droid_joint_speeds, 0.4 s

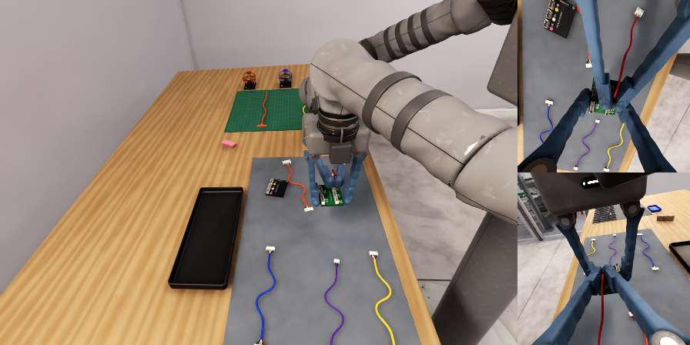R joints 41 47 -55 111 -87 45 -61, 496 -21 105, 16 92 -36, 99 -17 0, 0. L joints 81 18 -83 94 -134 113 -62, 509 0 85, -1 -5 -100, -99 17 0, 43. Camera 684 427 501, -7 -79 -61, -98 15 -8

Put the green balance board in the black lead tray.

[0.03, 0.01, 0.01, 0.03, -0.01, 0.01, 0.05, 1.00, -0.02, 0.00, -0.01, -0.01, -0.01, -0.02, 0.01, 0.73]
